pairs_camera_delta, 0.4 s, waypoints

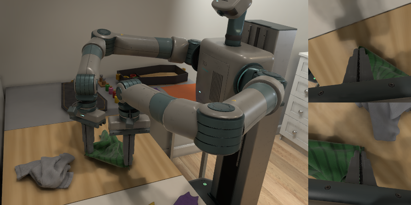R -244 175 1089, -5 91 41, -87 -24 43, 3. L -89 199 995, -6 90 43, -97 5 -24, 2. Base. Camera 1423, 6 -91 -42

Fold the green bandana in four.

R: position x=+6 y=-54 z=-15 rotation rx=-1.3 ry=+2.2 rz=+0.0 grip=-3 | L: position x=+2 y=-28 z=-9 rotation rx=+0.5 ry=+15.9 rz=+8.7 grip=-2 | base forward=+0 left=+0 turn_left=+0.0
